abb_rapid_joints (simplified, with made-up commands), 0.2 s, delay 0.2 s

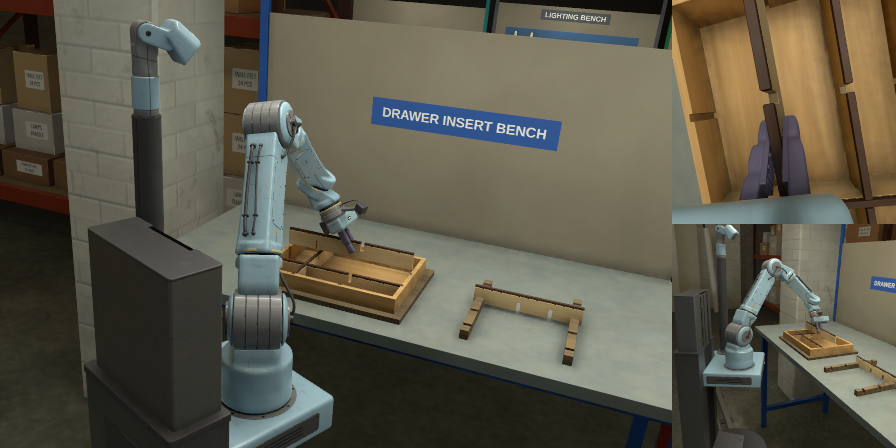R joints -51 31 -23 105 -46 65 -82, 507 174 970, 22 -52 -82, -92 -38 0, 7. Torso joints 477. Base. Camera -686 -907 1631, 68 65 -35, 71 -70 6
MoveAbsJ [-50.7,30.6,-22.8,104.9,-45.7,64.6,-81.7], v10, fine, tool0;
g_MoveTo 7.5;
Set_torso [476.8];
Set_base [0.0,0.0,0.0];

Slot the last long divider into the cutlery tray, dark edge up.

MoveAbsJ [-50.6,31.3,-22.6,105.2,-45.4,63.6,-80.8], v40, fine, tool0;
g_MoveTo 0.4;
Set_base [0.0,0.1,0.0];
